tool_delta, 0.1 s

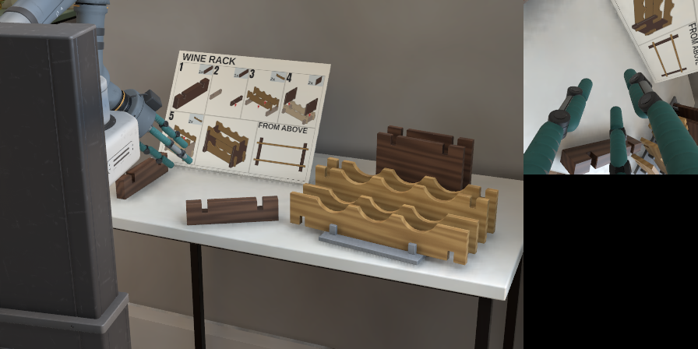R -199 676 1872, 56 71 44, 18 -62 77, 48. Base. Camera 786, -1 36 93, 100 1 0

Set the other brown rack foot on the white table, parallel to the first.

R460479507507489512500 B500500500
